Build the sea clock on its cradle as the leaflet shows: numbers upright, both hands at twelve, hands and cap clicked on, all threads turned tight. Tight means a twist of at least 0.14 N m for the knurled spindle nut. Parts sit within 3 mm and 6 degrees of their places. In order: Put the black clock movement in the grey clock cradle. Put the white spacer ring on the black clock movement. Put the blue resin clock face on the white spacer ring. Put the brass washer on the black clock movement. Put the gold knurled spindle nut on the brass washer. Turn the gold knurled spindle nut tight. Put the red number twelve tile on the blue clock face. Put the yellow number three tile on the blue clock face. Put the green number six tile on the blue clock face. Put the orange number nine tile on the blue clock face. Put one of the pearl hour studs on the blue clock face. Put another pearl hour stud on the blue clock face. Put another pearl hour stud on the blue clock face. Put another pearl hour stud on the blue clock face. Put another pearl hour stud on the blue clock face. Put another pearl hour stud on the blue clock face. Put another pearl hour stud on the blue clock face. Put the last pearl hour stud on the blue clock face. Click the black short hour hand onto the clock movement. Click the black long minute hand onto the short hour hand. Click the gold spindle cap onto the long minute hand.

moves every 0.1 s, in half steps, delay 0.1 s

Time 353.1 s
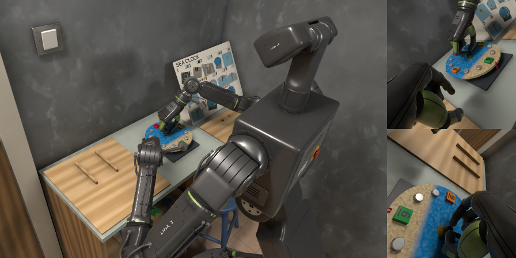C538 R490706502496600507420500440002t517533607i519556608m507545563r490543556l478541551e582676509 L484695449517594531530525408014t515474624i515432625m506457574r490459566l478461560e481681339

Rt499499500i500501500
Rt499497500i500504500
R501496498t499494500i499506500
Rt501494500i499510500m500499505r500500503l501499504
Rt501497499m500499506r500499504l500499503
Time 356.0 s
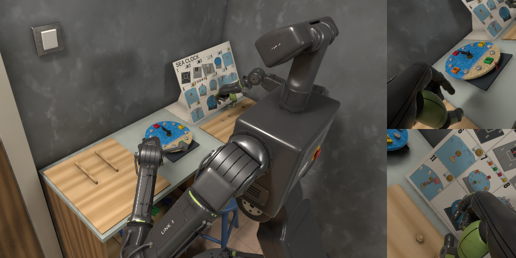C538 R555702554494600504409493542013t517528606i518567608m506544574r490540566l479539559e643663505 L484695449517594531530525408014t515474624i515432625m506457574r490459566l478461560e481680339

R567506555499536502500
R569506554500534500500
R571508556500526500500
R570508557500516500500
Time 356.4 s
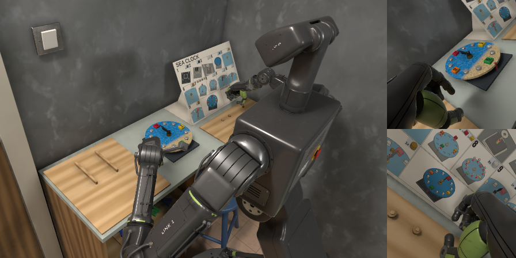C538 R570704567494600504423493563013t517528606i518567608m506544574r490540566l479539559e648663500 L484695449517594531530525408014t515474624i515432625m506457574r490459566l478461560e481680339

R563516552500508500500
R554526542
R534536525
R514536511
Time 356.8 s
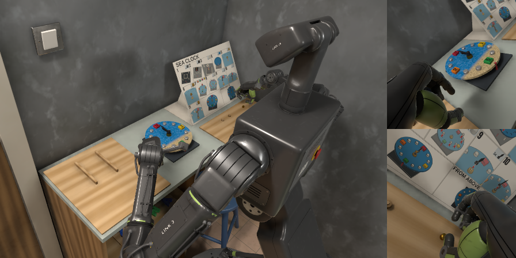C538 R583709577494600504427493567013t517528606i518567608m506544574r490540566l479539559e649663499 L484695449517594531530525408014t515474624i515432625m506457574r490459566l478461560e481680339

R504522501
hold
hold
hold
R498496499
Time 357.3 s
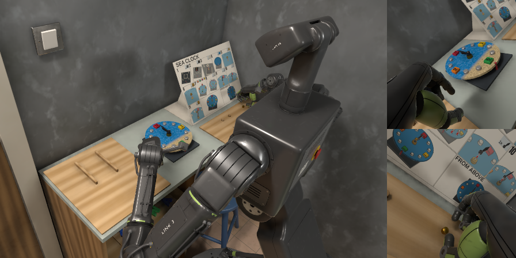C538 R584713578494600504426493567013t517528606i518567608m506544574r490540566l479539559e648664499 L484695449517594531530525408014t515474624i515432625m506457574r490459566l478461560e481680339

hold
R498502499
R497508497
R498514496500500497500
R498514496
